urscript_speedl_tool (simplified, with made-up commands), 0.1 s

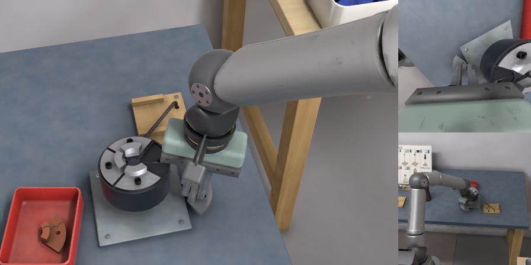R -2 723 494, -14 99 -3, -98 -13 15, 13. Camera 768, 1 77 64, 100 -1 0

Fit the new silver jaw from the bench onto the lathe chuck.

speedl(in_tool([0.006, 0.043, -0.217, 0.04, -0.07, -0.16]), a=5)
rq_move(238)
